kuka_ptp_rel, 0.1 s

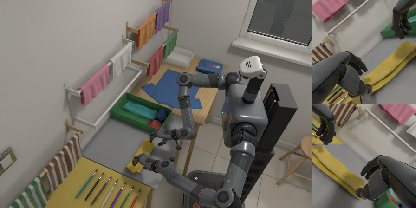R joints 74 29 -107 114 12 -99 129, 499 30 74, 39 -8 -92, 90 -18 39, 36, tips 17 21 124, 26 73 124, 6 73 125, -15 74 121. L joints 22 76 -58 111 -17 -13 88, 562 201 71, 35 -18 -92, -81 43 -40, 36, tips 17 -21 124, 26 -73 125, 6 -73 124, -15 -73 121. Torso joints 618. Base. Camera 465 1039 1346, 4 -73 -68, -99 -12 7

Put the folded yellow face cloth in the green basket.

R: PTP_REL {A1 -0.65, A2 -0.97, A3 2.13, A4 -1.24, A5 2.45, A6 -1.75, A7 0.26}
R: GRIP(39.2)
R: SET_index({index_x 0.0, index_y 1.2, index_z 0.0})
R: SET_middle({middle_x 0.0, middle_y 1.2, middle_z 0.0})
R: SET_ring({ring_x 0.0, ring_y 1.1, ring_z 0.0})
L: PTP_REL {A1 4.14, A2 1.12, A3 -3.56, A4 -1.79, A5 1.57, A6 5.15, A7 -1.78}
L: GRIP(38.8)
